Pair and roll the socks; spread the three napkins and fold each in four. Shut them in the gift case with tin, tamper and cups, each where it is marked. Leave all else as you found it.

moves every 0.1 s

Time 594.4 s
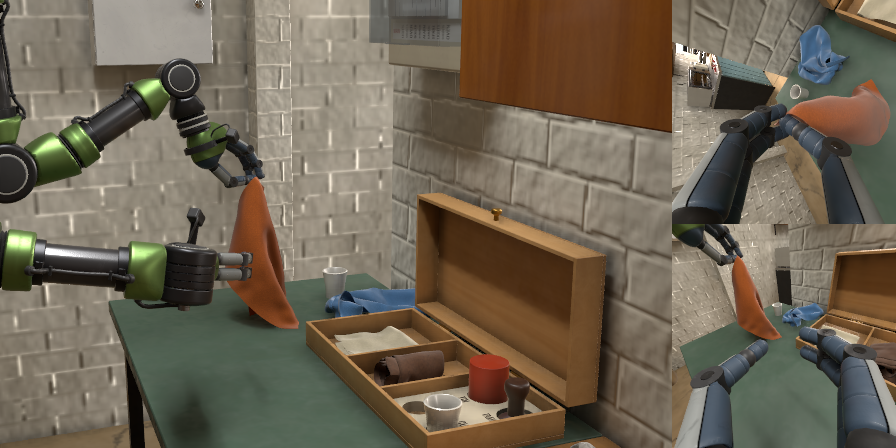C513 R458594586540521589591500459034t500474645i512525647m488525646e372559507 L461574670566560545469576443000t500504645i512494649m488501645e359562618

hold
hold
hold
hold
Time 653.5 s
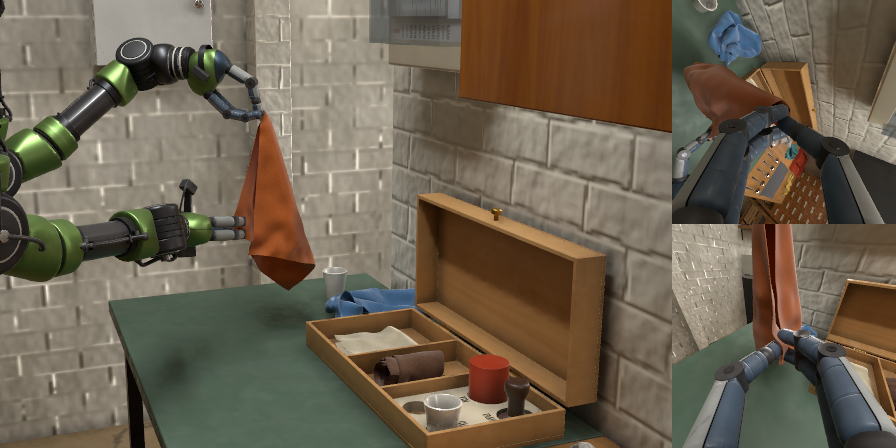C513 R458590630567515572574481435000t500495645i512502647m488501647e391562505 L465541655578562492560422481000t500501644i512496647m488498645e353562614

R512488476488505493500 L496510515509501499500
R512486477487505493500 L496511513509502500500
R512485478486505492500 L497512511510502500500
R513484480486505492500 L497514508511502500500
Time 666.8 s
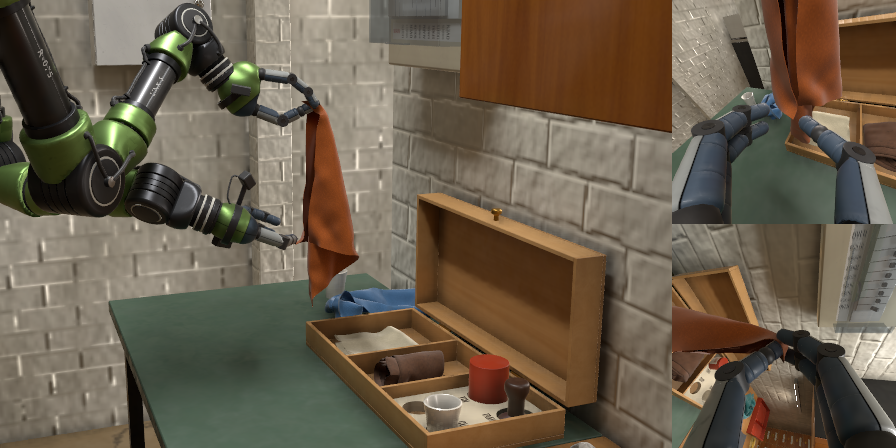C513 R490534620597521510521402502000t500495645i512501647m488501647e411554549 L478588611562531572567526431032t500525646i512476646m488476647e353562618

L508500496503498500500
L505500502502499500500
L503501507
L503501511
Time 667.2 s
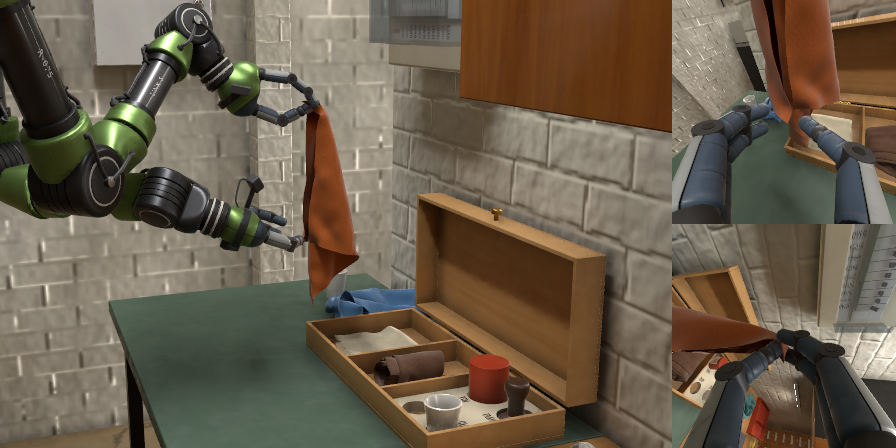C513 R490534620597521510521402502000t500495645i512501647m488501647e411554549 L481589611560529574569529433032t500525646i512476646m488476647e356562617

L503501513
L503501514
L502501516
L501501515
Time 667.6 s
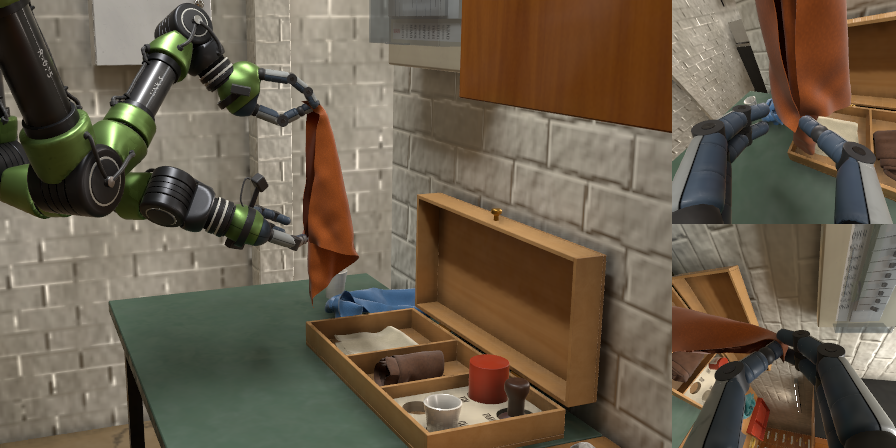C513 R490534620597521510521402502000t500495645i512501647m488501647e411554549 L482589616560529574568529433032t500525646i512476646m488476647e356562617

L500501513
L500501510
L500500507
hold
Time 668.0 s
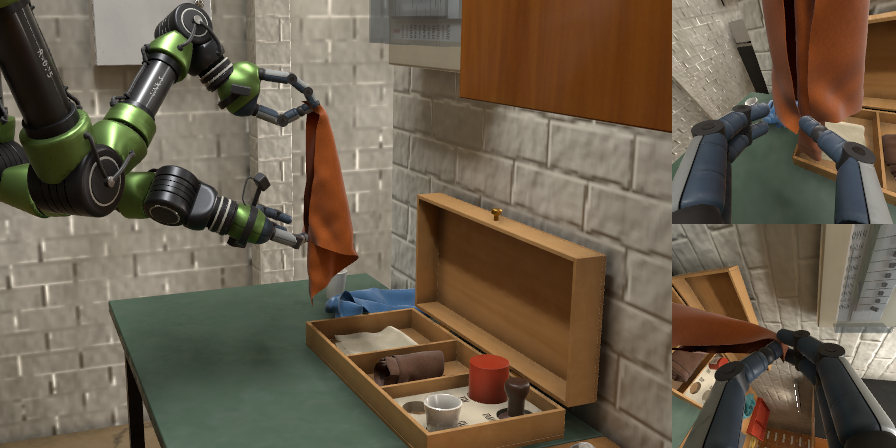C513 R490534620597521510521402502000t500495645i512501647m488501647e411554549 L482590620560529574568529433032t500525646i512476646m488476647e355562617

hold
hold
hold
hold
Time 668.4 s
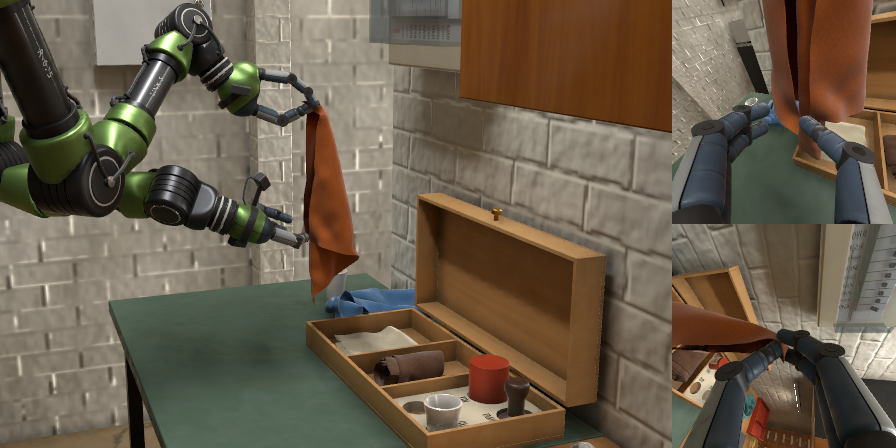C513 R490534620597521510521402502000t500495645i512501647m488501647e411554549 L482590621560529574568529433032t500525646i512476646m488476647e354562618

hold
hold
hold
hold
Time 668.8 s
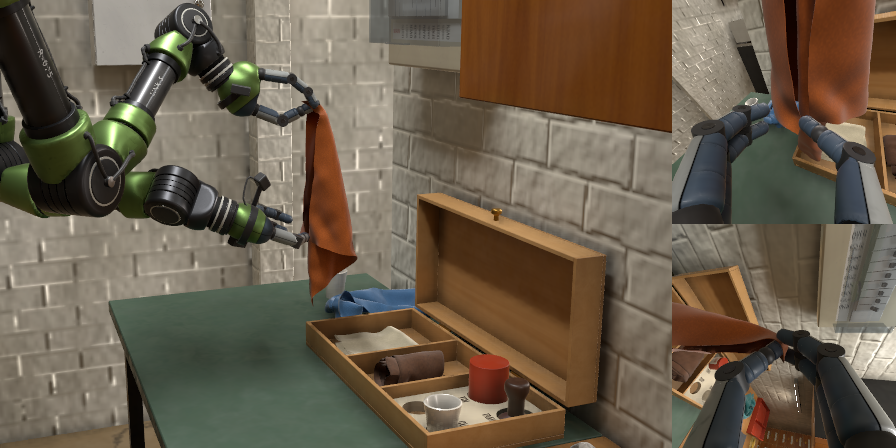C513 R490534620597521510521402502000t500495645i512501647m488501647e411554549 L482590621560529574568529433032t500525646i512476646m488476647e354562618

L500500498
L501501496
L502502495
L502502494
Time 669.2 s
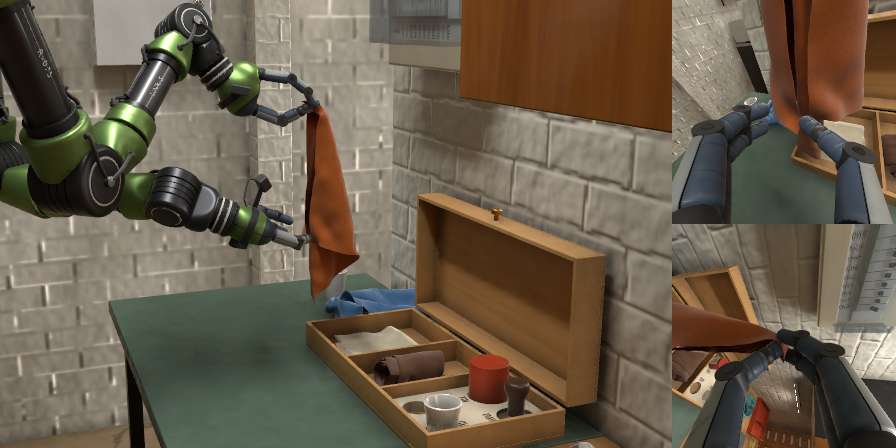C513 R490534620597521510521402502000t500495645i512501647m488501647e411554549 L483590620560529574569528433032t500525646i512476646m488476647e355562617

L502502494
L502502495
L502502496
L502501497
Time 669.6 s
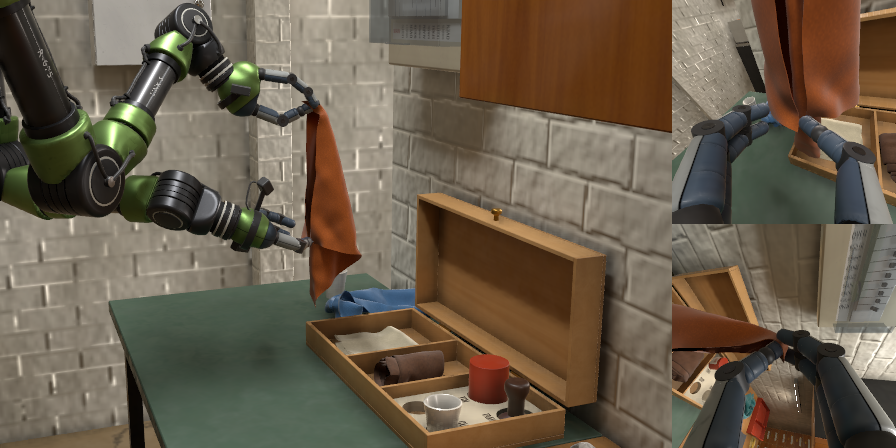C513 R490534620597521510521402502000t500495645i512501647m488501647e411554549 L484591618560529574569529433032t500525646i512476646m488476647e357562617

L502500499
hold
L501500501
L501501501
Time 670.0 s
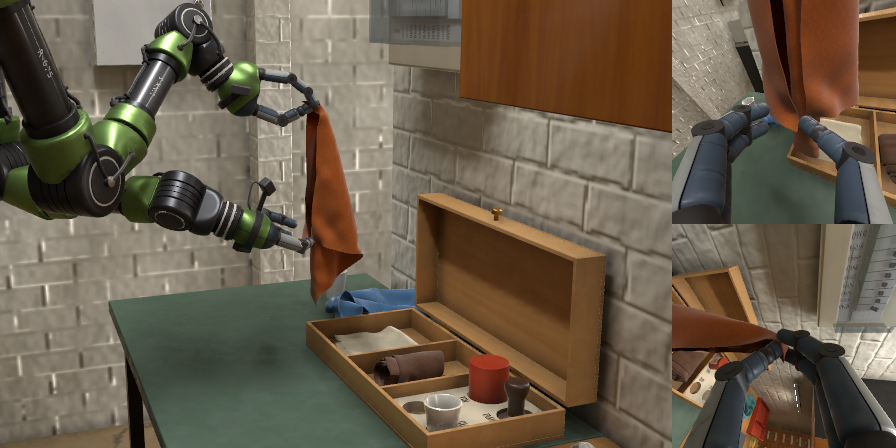C513 R490534620597521510521402502000t500495645i512501647m488501647e411554549 L485591619560529574569529433032t500525646i512476646m488476647e357562617

L501501502
L500500502
hold
hold
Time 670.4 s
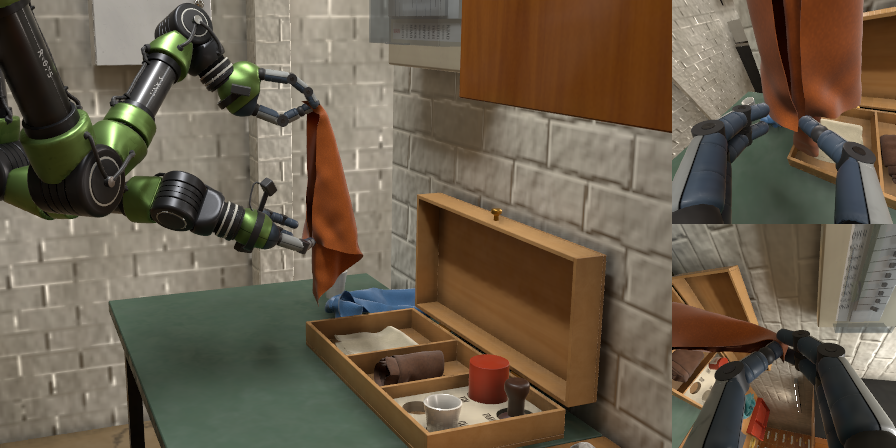C513 R490534620597521510521402502000t500495645i512501647m488501647e411554549 L485592619560529574568529433032t500525646i512476646m488476647e357562617

hold
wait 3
L501499498
L502499497
L504498495
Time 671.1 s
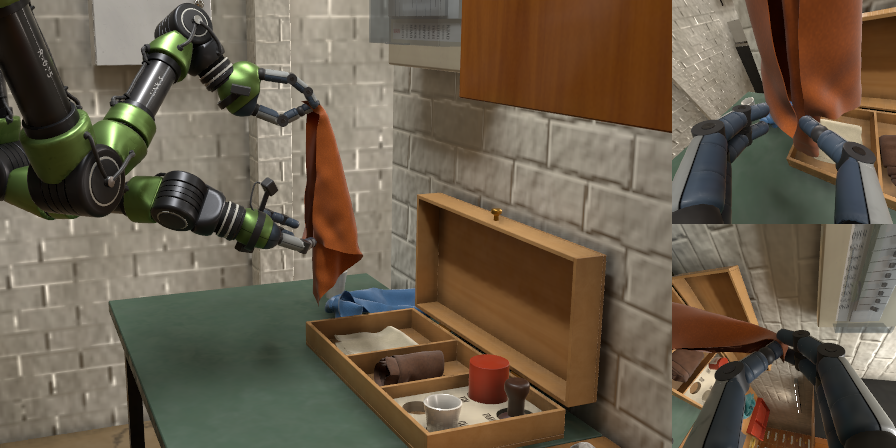C513 R490534620597521510521402502000t500495645i512501647m488501647e411554549 L486591619560529574568529433032t500525646i512476646m488476647e358562616

L504498494
L504497493
L504498494
hold
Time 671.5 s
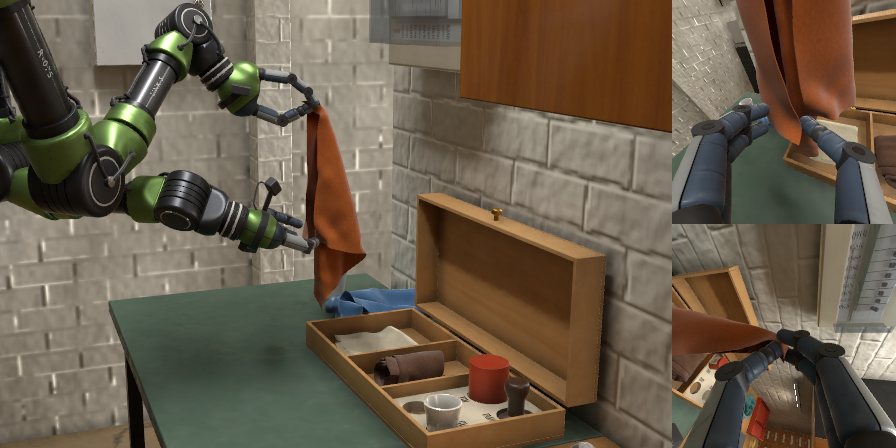C513 R490534620597521510521402502000t500495645i512501647m488501647e411554549 L487591617560529574568529433032t500525646i512476646m488476647e360562616

L501499498
hold
hold
hold
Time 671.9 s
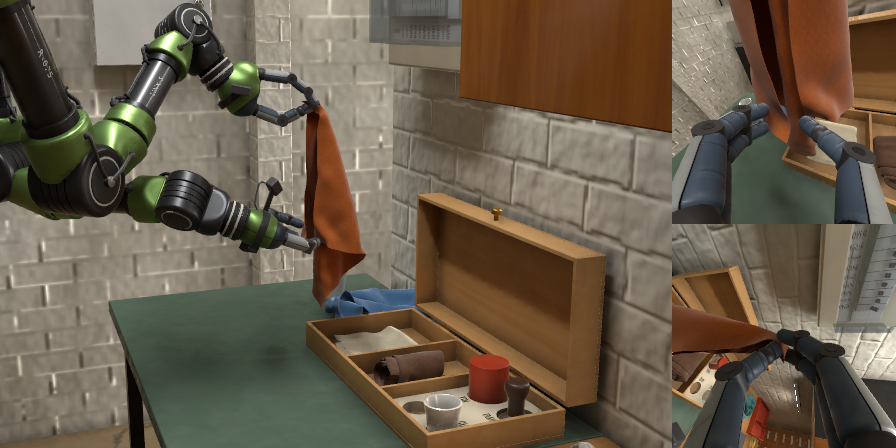C513 R490534620597521510521402502000t500495645i512501647m488501647e411554549 L487591617560529574568529433032t500525646i512476646m488476647e360562616

hold
hold
hold
hold
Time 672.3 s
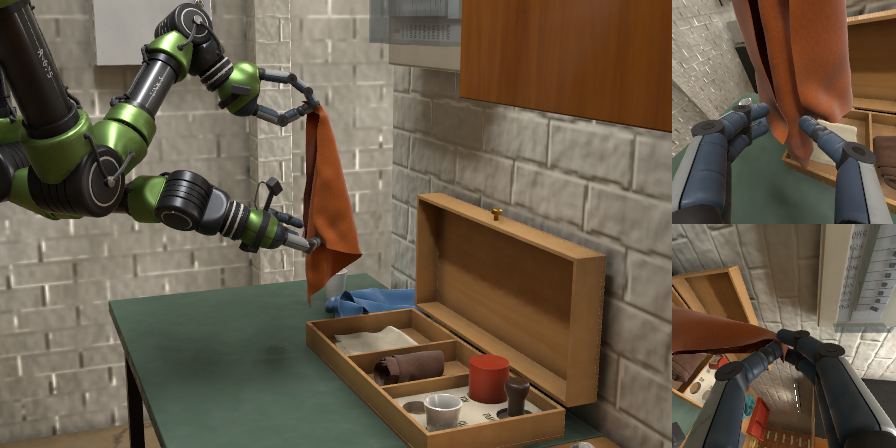C513 R490534620597521510521402502000t500495645i512501647m488501647e411554549 L488591617560529574568529433032t500525646i512476646m488476647e360562616

hold
hold
hold
hold
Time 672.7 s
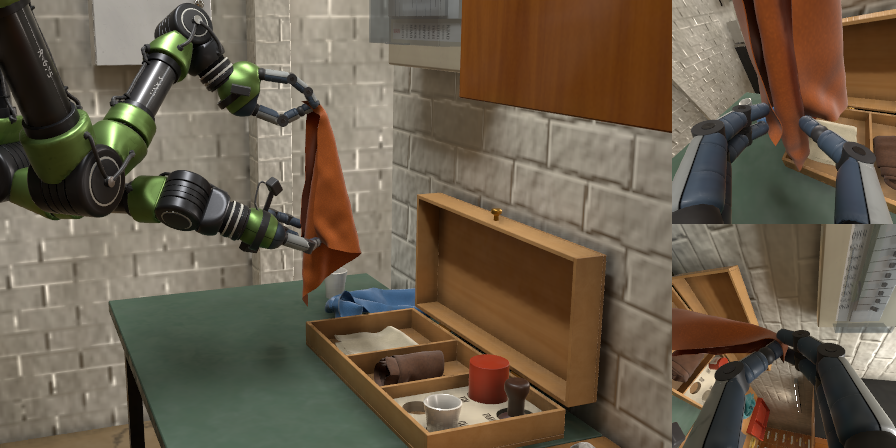C513 R490534620597521510521402502000t500495645i512501647m488501647e411554549 L487591617560529574568529433032t500525646i512476646m488476647e360562616

hold
hold
hold
hold
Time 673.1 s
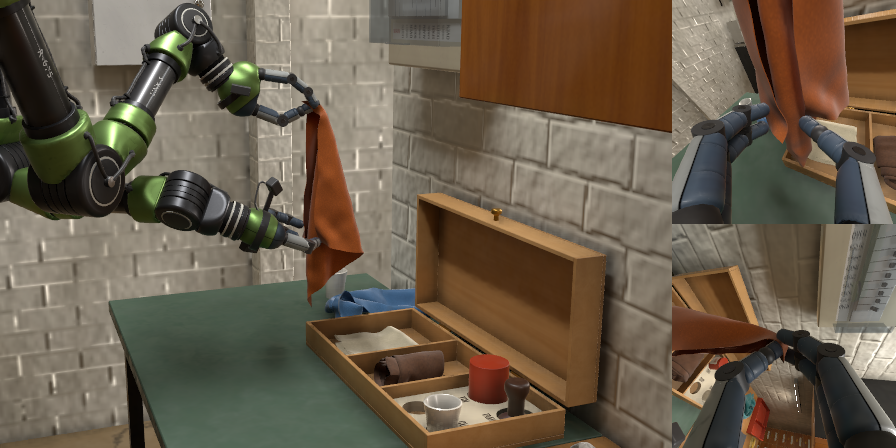C513 R490534620597521510521402502000t500495645i512501647m488501647e411554549 L487591617560529574568529433032t500525646i512476646m488476647e360562616

hold
hold
hold
hold
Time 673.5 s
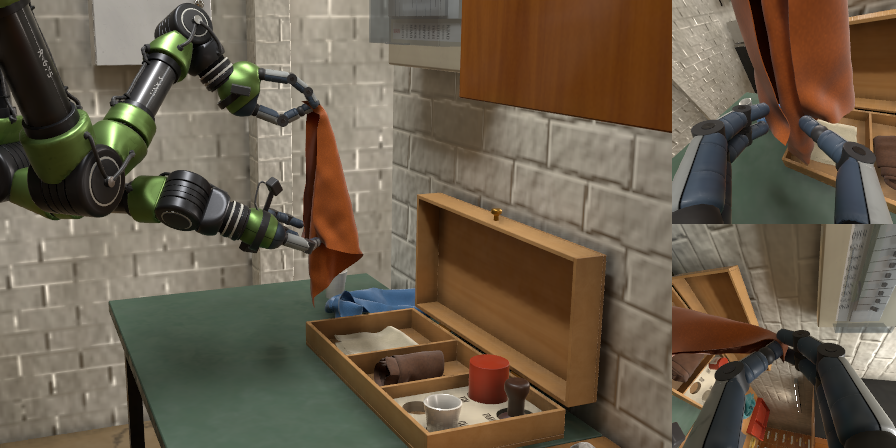C513 R490534620597521510521402502000t500495645i512501647m488501647e411554549 L487591617560529574568529433032t500525646i512476646m488476647e360562616

hold
hold
hold
hold
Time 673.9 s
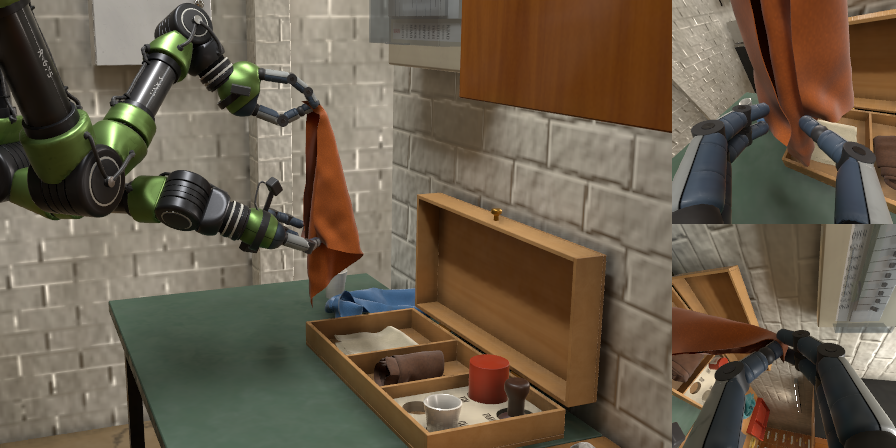C513 R490534620597521510521402502000t500495645i512501647m488501647e411554549 L487591617560529574568529433032t500525646i512476646m488476647e360562616

hold
hold
hold
hold
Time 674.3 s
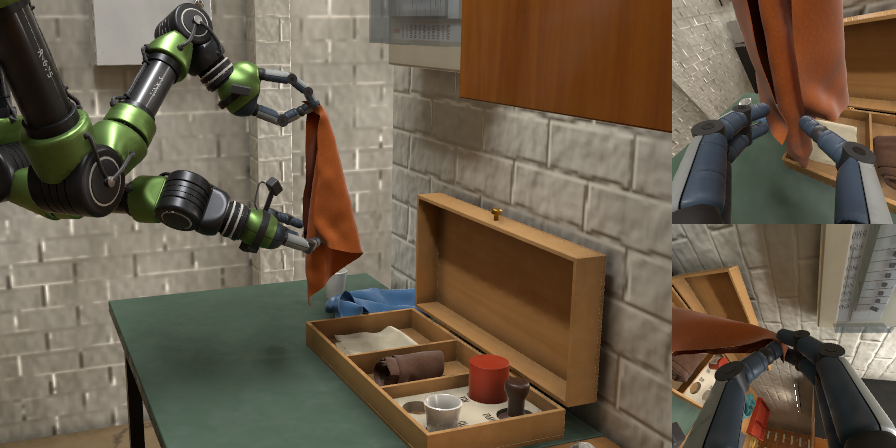C513 R490534620597521510521402502000t500495645i512501647m488501647e411554549 L487591617560529574568529433032t500525646i512476646m488476647e360562616

hold
hold
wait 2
L497499498
L495499497
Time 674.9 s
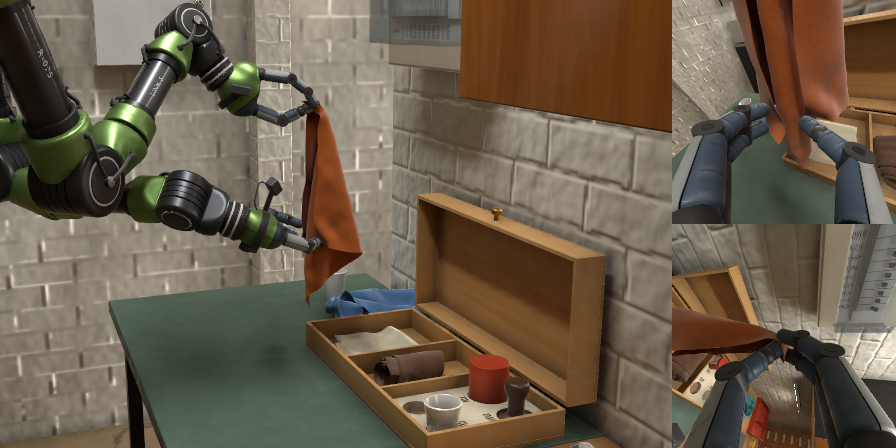C513 R490534620597521510521402502000t500495645i512501647m488501647e411554549 L487591617560529574568529433032t500525646i512476646m488476647e360562616

L492499496
L489499496
L488499496
L487499497
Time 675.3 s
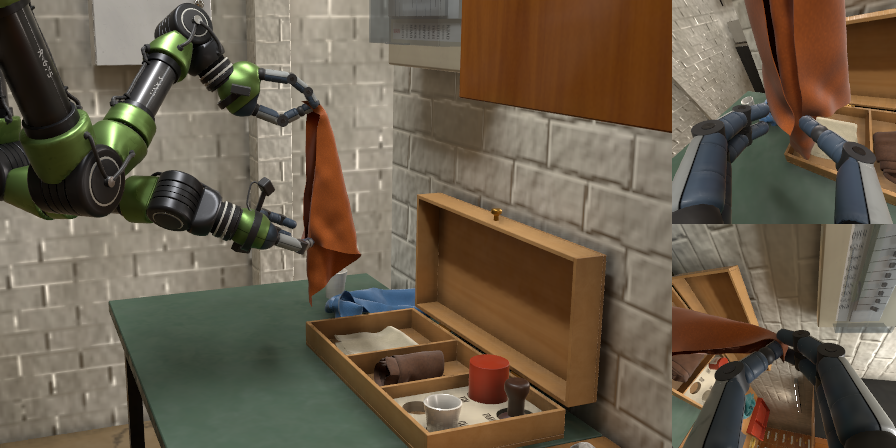C513 R490534620597521510521402502000t500495645i512501647m488501647e411554549 L484591616560529574568528433032t500525646i512476646m488476647e358562616

L489500498
L491500500
L494499500
hold
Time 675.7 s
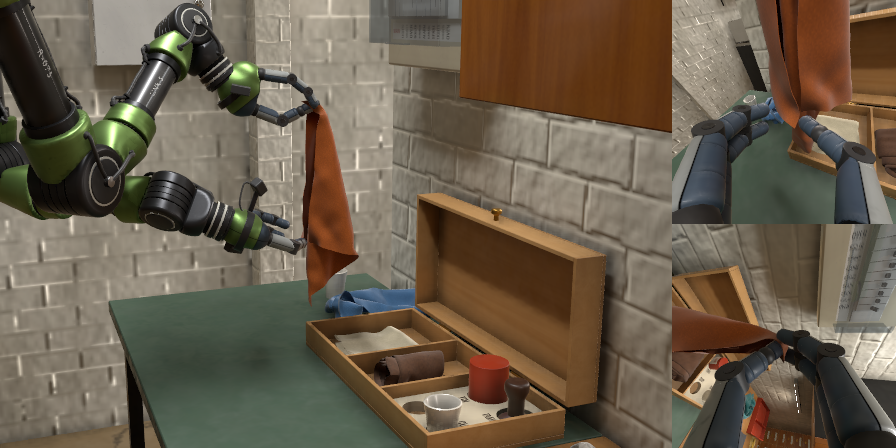C513 R490534620597521510521402502000t500495645i512501647m488501647e411554549 L481591616560529574568528433032t500525646i512476646m488476647e355562617

hold
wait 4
L501501499
L502503499
L504504500
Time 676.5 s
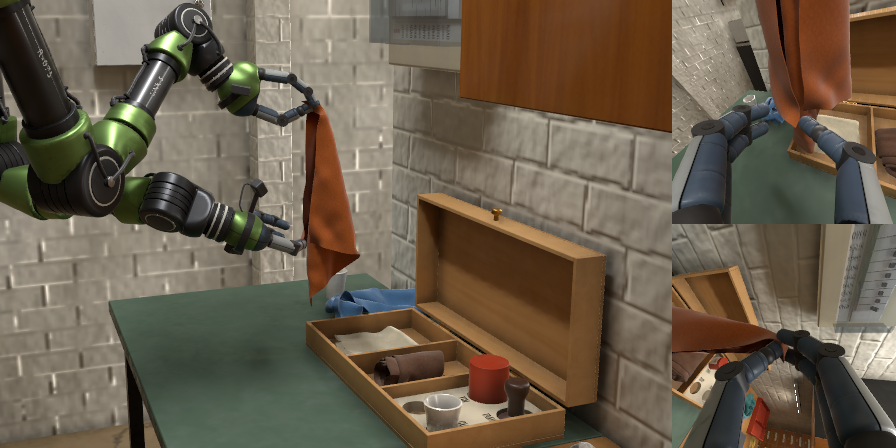C513 R490534620597521510521402502000t500495645i512501647m488501647e411554549 L482592616560529574568529433032t500525646i512476646m488476647e356562617

L506503501
L507501503
L507499504
L505498506
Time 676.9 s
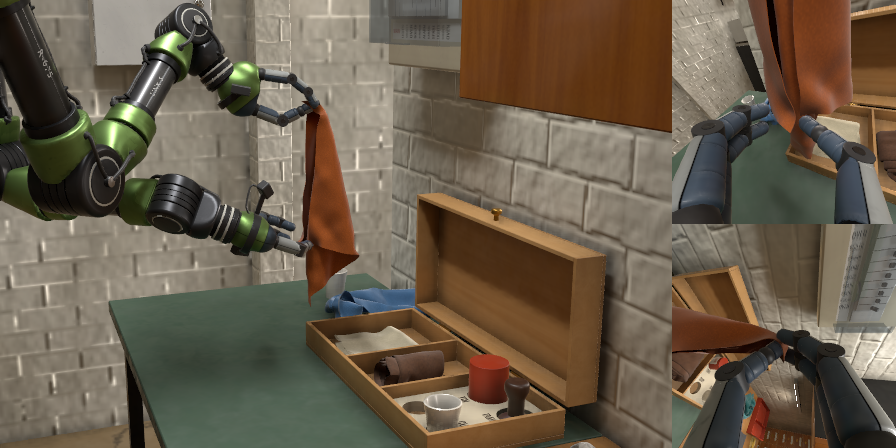C513 R490534620597521510521402502000t500495645i512501647m488501647e411554549 L484592617560529574569529433032t500525646i512476646m488476647e357562617

L504497506
L503496507
L503495508
L503496507
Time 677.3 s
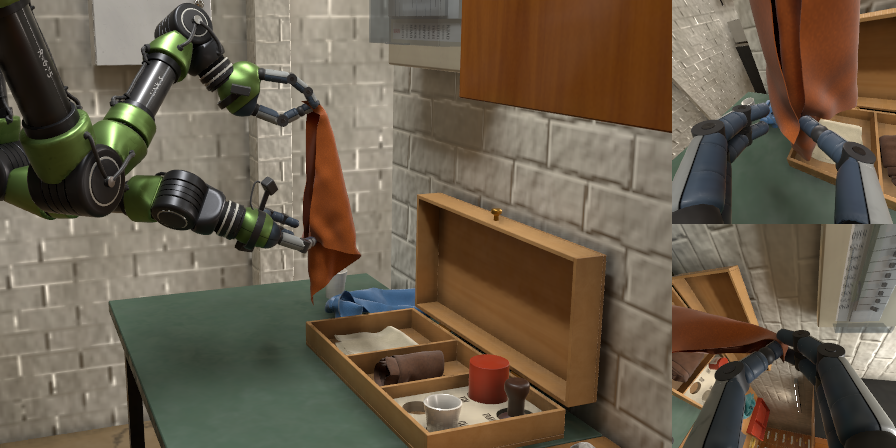C513 R490534620597521510521402502000t500495645i512501647m488501647e411554549 L486591620560529574569528433032t500525646i512476646m488476647e358562616

L502496505
hold
hold
hold
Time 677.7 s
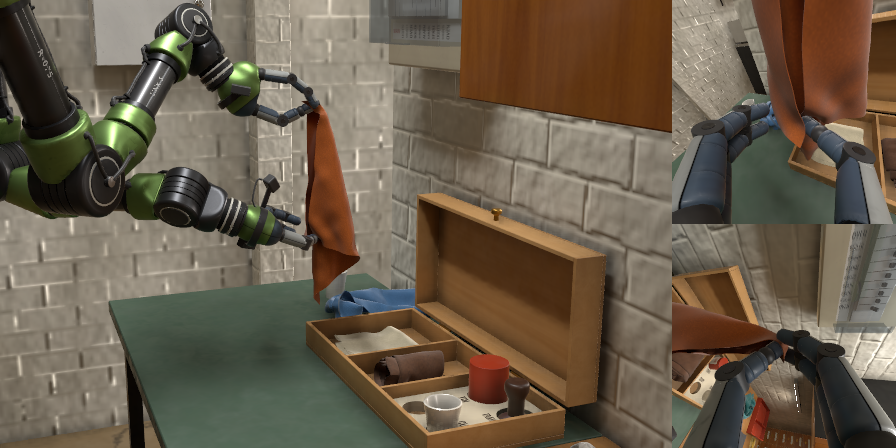C513 R490534620597521510521402502000t500495645i512501647m488501647e411554549 L486590621560529574568528433032t500525646i512476646m488476647e358562616

hold
hold
hold
hold
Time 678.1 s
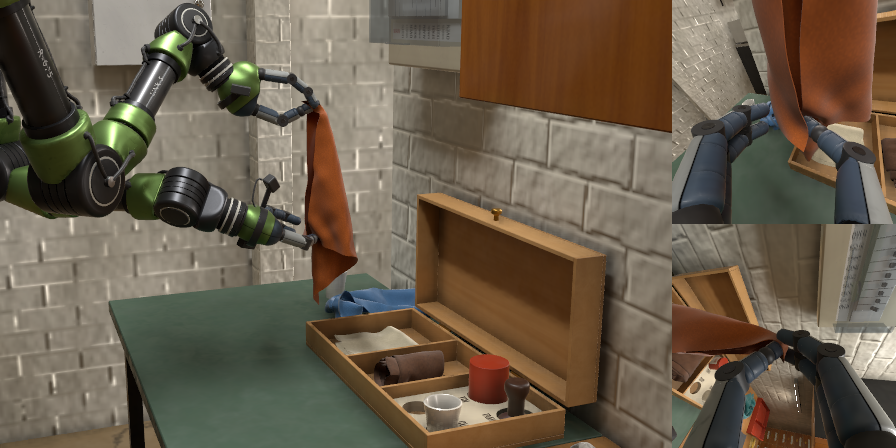C513 R490534620597521510521402502000t500495645i512501647m488501647e411554549 L486590621560529574568529433032t500525646i512476646m488476647e358562616

hold
hold
hold
hold
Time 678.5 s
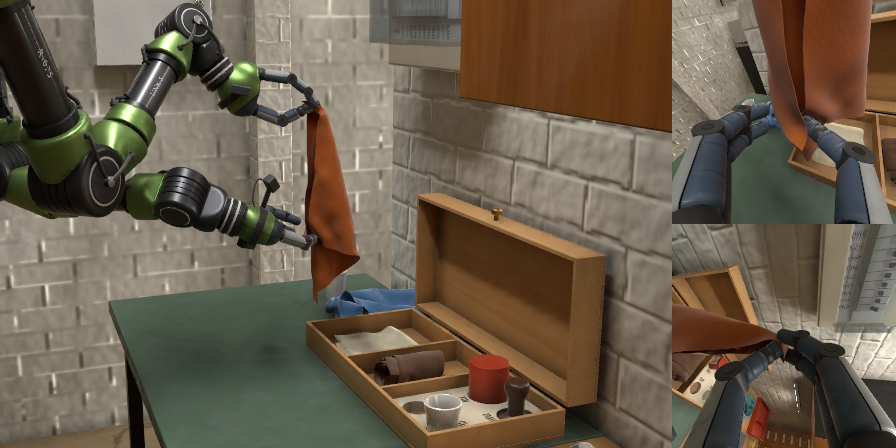C513 R490534620597521510521402502000t500495645i512501647m488501647e411554549 L486590621560529574568529433032t500525646i512476646m488476647e358562616

hold
hold
hold
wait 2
L500500499t500498500i500501500m500502500
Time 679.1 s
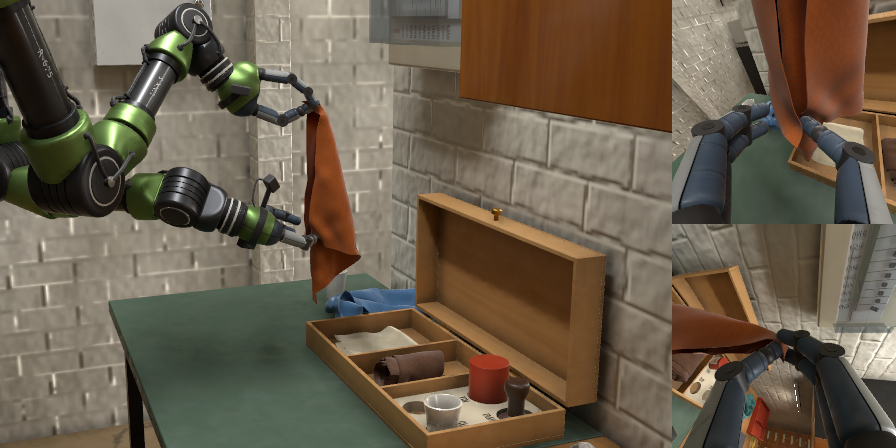C513 R490534620597521510521402502000t500495645i512501647m488501647e411554549 L486590621560529574568529433032t500525646i512476646m488476647e358562616

L501500498t500495500i500505500m500506500
L501500497t500495500
L501500496t500495500i500505500m500506500
L501500496t500495500i500505500m500506500
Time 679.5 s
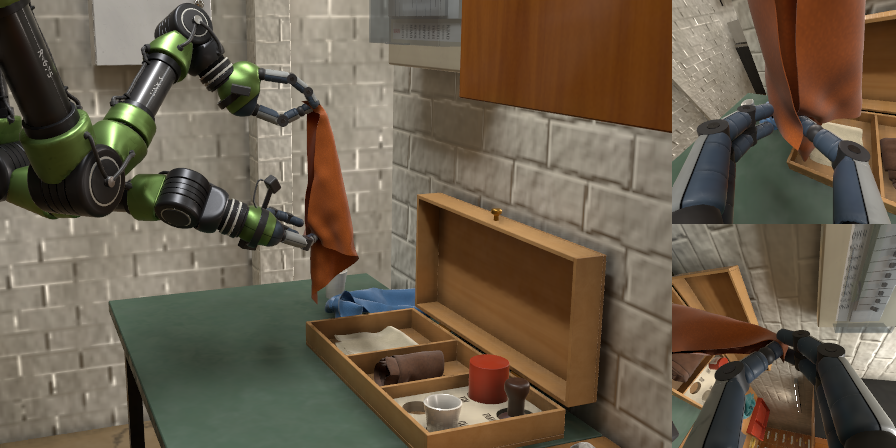C513 R490534620597521510521402502000t500495645i512501647m488501647e411554549 L487591620560529574568529433021t500520646i512481646m488482647e359562616

L501500496t500495500i500505500m500506500
L501500496t500495500i500505500m500506500
L501500496t500495500i500505500m500506500
L501500496t500495500i500505500m500506500
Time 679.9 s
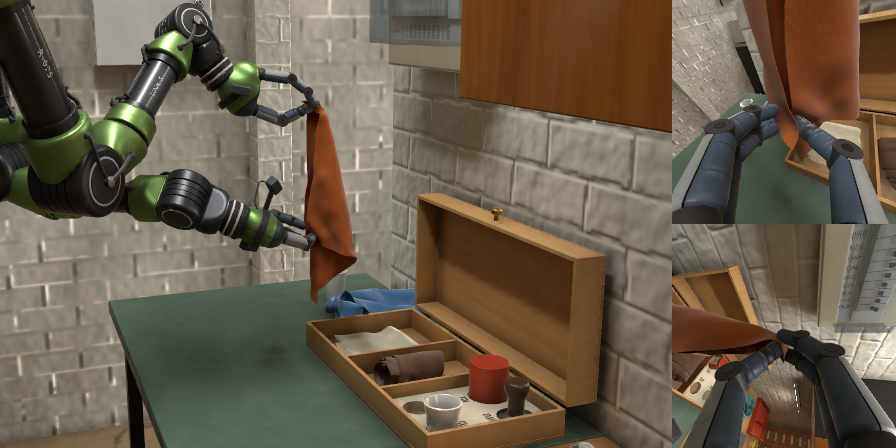C513 R490534620597521510521402502000t500495645i512501647m488501647e411554549 L487591619560529574569529433009t500514646i512487646m488489647e359562616

L501499497t500495500i500505500m500506500
L501499497t500494500i500505500m500506500
Lt500494500i500505500m500506500
L500500498t500494500i500505500m500506500
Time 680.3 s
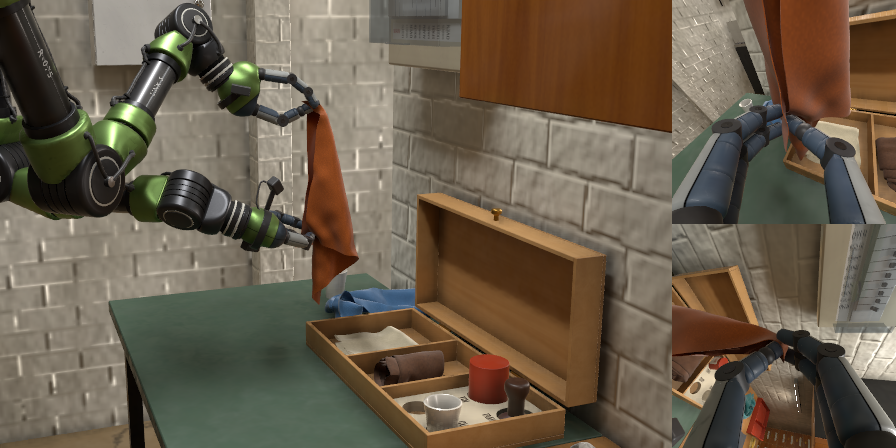C513 R490534620597521510521402502000t500495645i512501647m488501647e411554549 L488591618560529574569528433000t500508646i512492647m488495647e360562616

Lt500494500i500505500m500506499
Lt500494499i500505500m500505499
Lt500498499i500506500
Lt500492497i500505498m500507497
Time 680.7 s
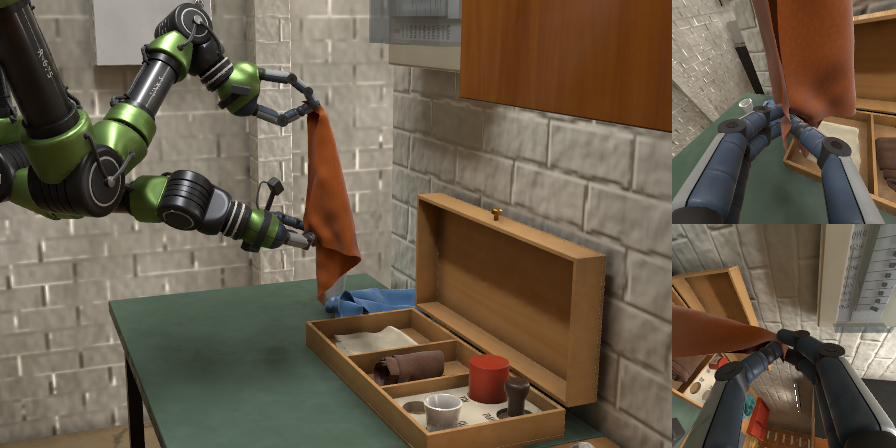C513 R490534620597521510521402502000t500495645i512501647m488501647e411554549 L488591618560529574568529433000t500507647i512494648m488496648e360562616

Lt500483491i500512494m500515493
Lt500474485i500518490m500521489
Lt500472483i500520489m500523487
hold
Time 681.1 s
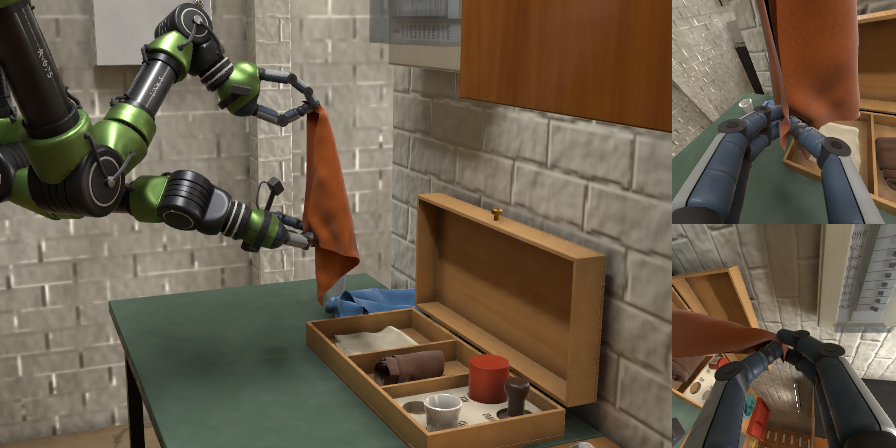C513 R490534620597521510521402502000t500495645i512501647m488501647e411554549 L488591618560529574568529433000t500505646i512495647m488496648e360562616

Lt500474484
hold
hold
hold
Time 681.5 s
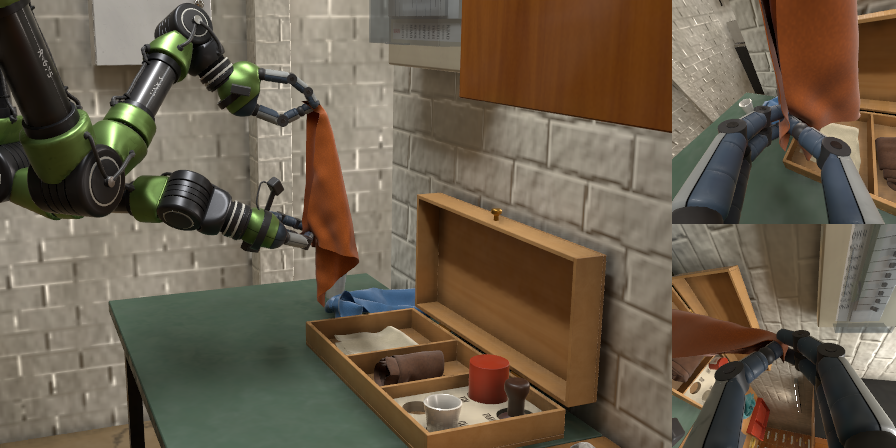C513 R490534620597521510521402502000t500495645i512501647m488501647e411554549 L488591618560529574568529433000t500504646i512495647m488496648e360562616

hold
hold
hold
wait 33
L497499501501501501500
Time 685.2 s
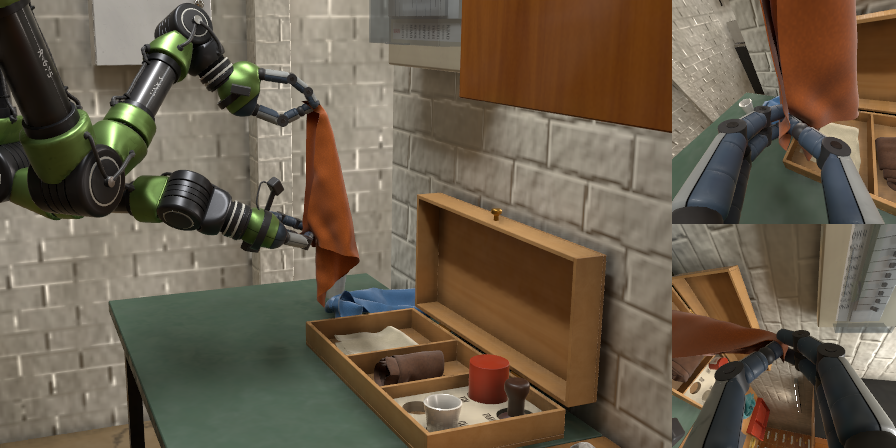C513 R490534620597521510521402502000t500495645i512501647m488501647e411554549 L488591618560529574568529433000t500504646i512495647m488496648e360562616

R498499498 L495498503502502502500
R496499497 L491496507503504503500
R495499496500499500500 L488495511503505505500
R494499495500498500500 L485494515504507507500
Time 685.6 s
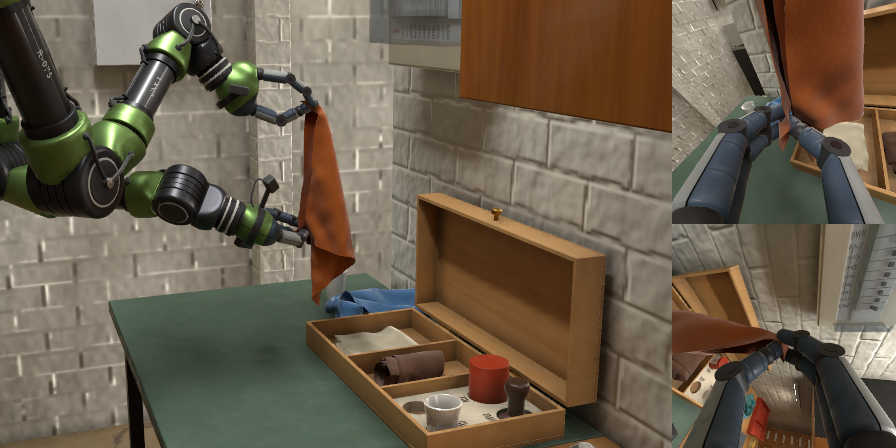C513 R490534619597521511521402502000t500495645i512501647m488501647e411554549 L485590621562530572564534431000t500504646i512495647m488496648e357562617

R494500493 L483493518506509508500
R493500492500498500500 L482492519507510509500
R493500491500497501500 L481491519507511509500t500475485
R494499491500496501500 L482490520508512510500
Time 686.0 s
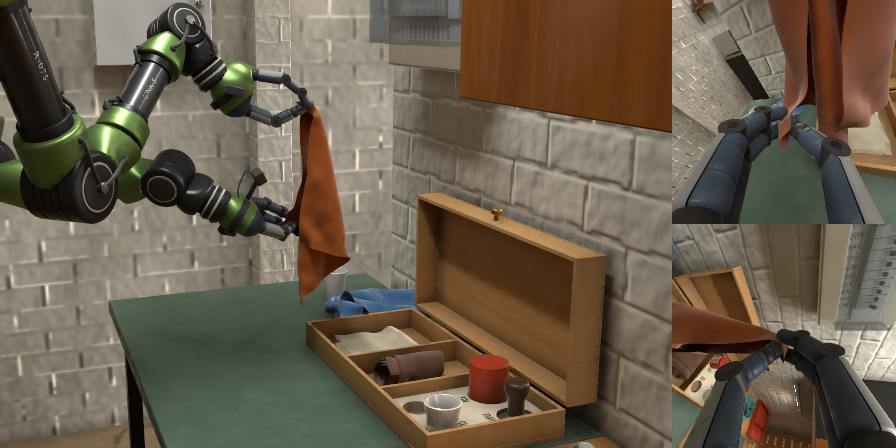C513 R488534617597521514521402503000t500495645i512501647m488501647e410555546 L479588628567532567551545427000t500504645i512495647m488496648e349562618

R494499490500496501500 L482490520508512510500
R495499490500496501500 L483489520509513511500
R495500490500496501500 L484489520509513511500
R495502489499496501500 L485488521509514511500
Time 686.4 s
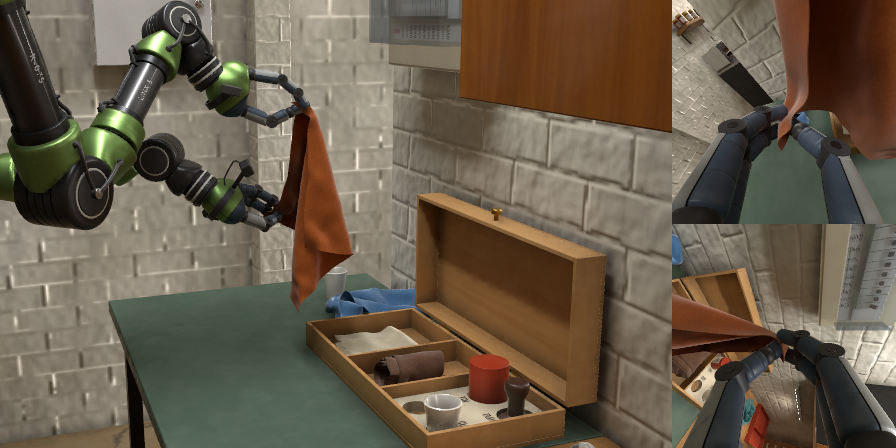C513 R486534614596523519522403504000t500495645i512501647m488501647e409557543 L474585635573534559533558426000t500504645i512496647m488496648e342561617

R495506488499495502500 L485487521509515511500
R496509487499494502500 L486486520510515511500
R496512486499494503500 L486486519510516511500
R497514486499494503500 L488487518510516510500
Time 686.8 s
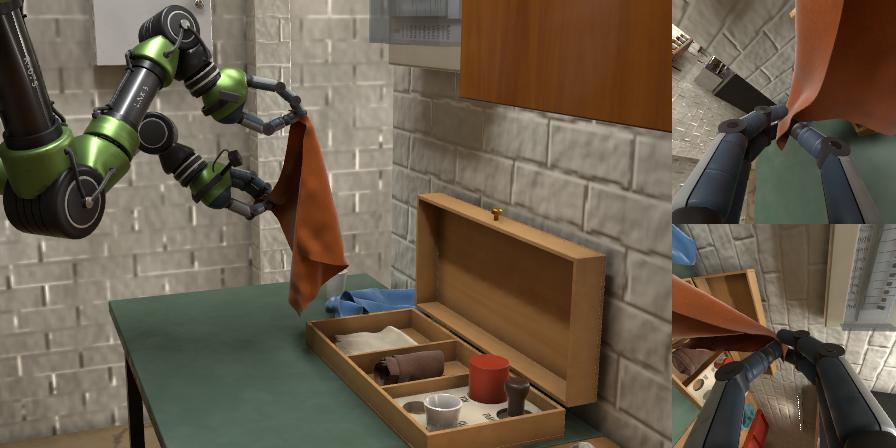C513 R485538610593526525525403507000t500495645i512501647m488501647e407559537 L469580642578538549512569428000t500503645i512496647m488496648e339561615

R497517486499494503500 L489487517510516509500
R498518487499493503500 L491488515511516508500
R499518488499493504500 L492488513511516508500
R499519488499493504500 L494489512512515508500
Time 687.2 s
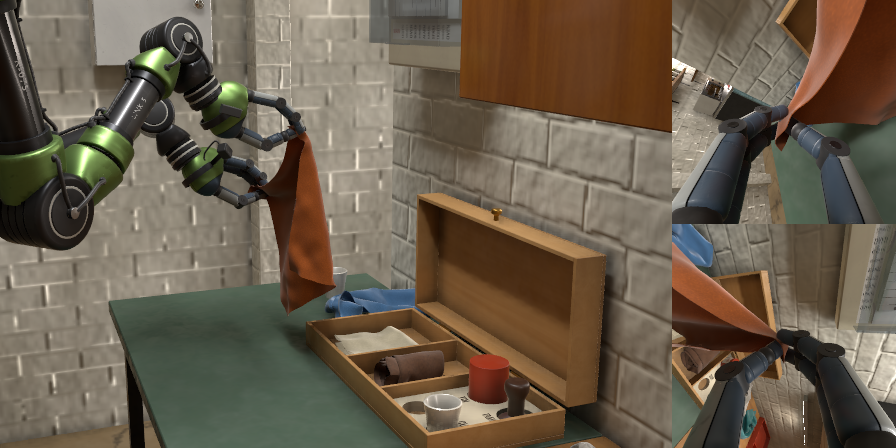C513 R484544606590530532528405510000t500495645i512501647m488501647e405560530 L467576647583541539492577437000t500503645i512496646m488496648e341561612

R499520489499493505500 L495490511512515508500
R500522489498492505500 L496490510512515508500
R500523490498492505500 L496490510512515508500
R500524491497492505500 L497491509512516507500
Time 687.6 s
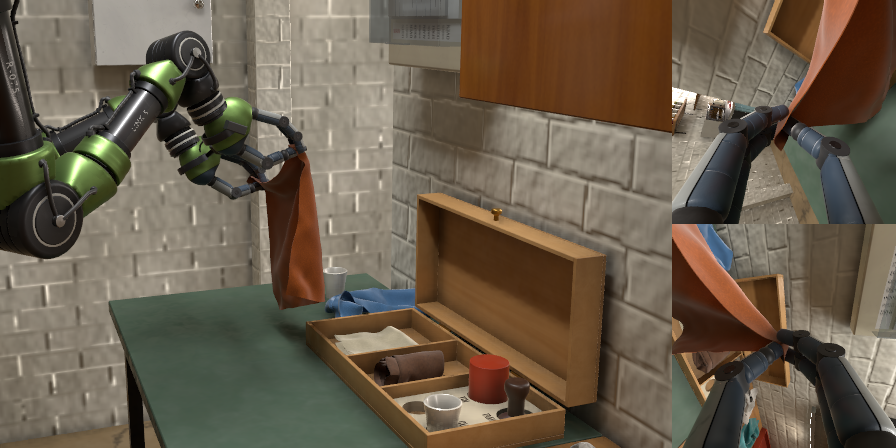C513 R484552603585536539532407515000t500495645i512501647m488501647e403561524 L465574650585543529474584452000t500503645i512496646m488496648e345562612

R500524492497492505500 L498492508512516506500
R500523493497492505500 L498494507512516506500
R501522494498492505500 L498495506513515505500
R502521495498492505500 L499496506513515505500
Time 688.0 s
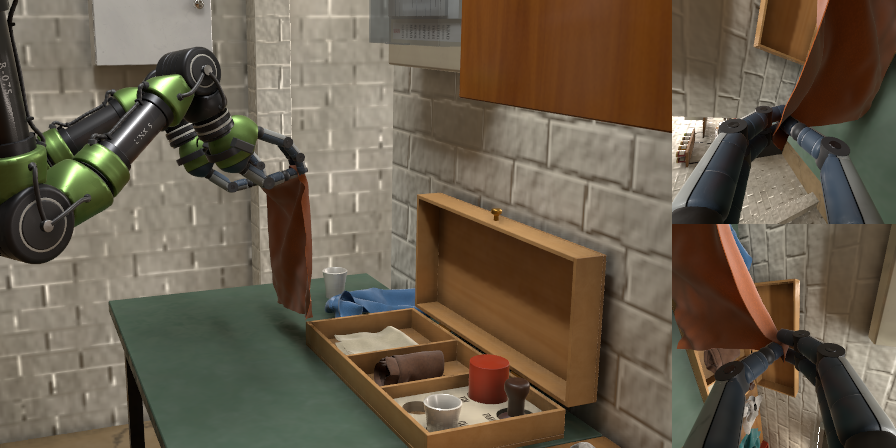C513 R485560601579542545536409521000t500495645i512501647m488502647e401562520 L465572653587546519461587470000t500503645i512497646m488496648e350562613

R502520495498492504500 L499496505513515504500
R502517496498493503500 L500497504512514503500
R502515498498494502500 L500497503511512502500
R502512499499495502500 L500498502509510502500
